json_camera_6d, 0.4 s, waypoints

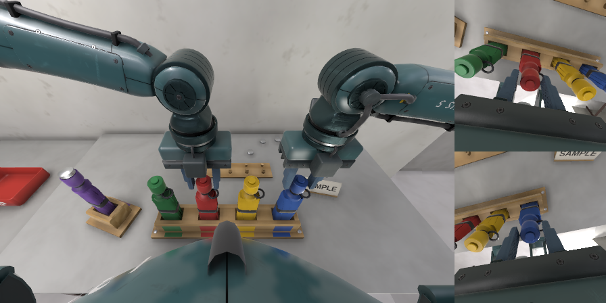R 151 64 344, 0 71 71, 100 0 0, 42. L -49 65 344, 0 71 71, 100 0 1, 41. Base. Head 0 45. Camera 497, 0 -71 -71
{"right": {"position": [0.151, 0.064, 0.344], "rotation": [-0.001, -0.707, 0.707, 1.000, -0.003, -0.003], "gripper": 0.042}, "left": {"position": [-0.049, 0.065, 0.344], "rotation": [-0.008, -0.708, 0.707, 1.000, -0.004, 0.007], "gripper": 0.041}, "base": [0.000, 0.000, 0.000], "head": [-0.001, 0.786]}

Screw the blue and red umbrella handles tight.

{"right": {"position": [0.150, 0.065, 0.344], "rotation": [-0.793, -0.431, 0.430, 0.609, -0.563, 0.559], "gripper": 0.042}, "left": {"position": [-0.050, 0.065, 0.343], "rotation": [-0.797, -0.428, 0.427, 0.604, -0.562, 0.565], "gripper": 0.041}, "base": [0.000, 0.000, 0.000], "head": [-0.002, 0.786]}
